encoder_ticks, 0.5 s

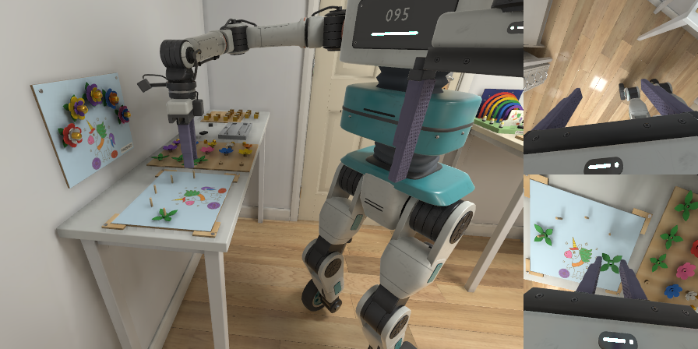R joints 84 49 -93 89 -94 83 -110, 503 -286 73, -1 0 -100, -50 -86 0, 38. L joints -35 128 38 119 116 -73 48, 385 275 217, 0 0 -100, 0 -100 0, 128. Torso joints 373. Base. Camera 686 353 352, -49 -75 -45, -84 54 2
3003,2609,990,3064,983,2990,802,38,1655,3507,2477,3398,3369,1216,2593,128,373,0,0,2048

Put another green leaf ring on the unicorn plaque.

2995,2330,1010,2658,996,2991,756,36,1655,3506,2477,3397,3369,1216,2592,128,373,0,0,2048
